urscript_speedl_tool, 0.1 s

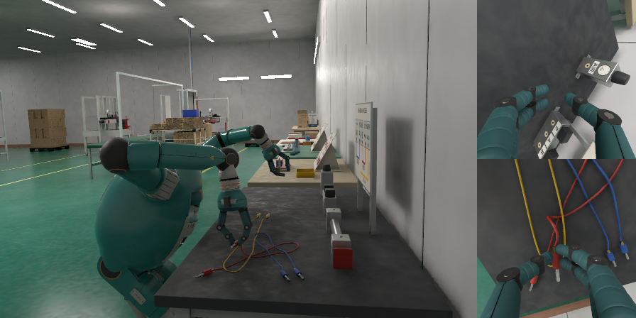R -15 366 1111, 9 99 -9, 94 -12 -32, 6, tips 0 -14 144, 12 7 146, -12 11 146. L 215 289 1902, 55 83 11, 76 -55 34, 24, tips 0 21 145, 12 -20 147, -12 -20 147. Base. Camera 438, 0 12 99, 100 3 0

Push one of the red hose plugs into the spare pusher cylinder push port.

speedl(in_tool([0.223, 0.066, -0.024, -0.09, 0.06, -1.20]), a=5) # right
rq_move(255) # right
set_thumb([0.000, 0.000, 0.000]) # right
set_index([0.000, 0.000, 0.000]) # right
set_middle([0.000, 0.000, 0.000]) # right
speedl(in_tool([0.000, 0.000, 0.000, 0.00, 0.00, 0.00]), a=5) # left
rq_move(206) # left
set_thumb([0.000, 0.000, 0.000]) # left
set_index([0.000, 0.000, 0.000]) # left
set_middle([0.000, 0.000, 0.000]) # left
set_base([0.000, 0.000, 0.00])
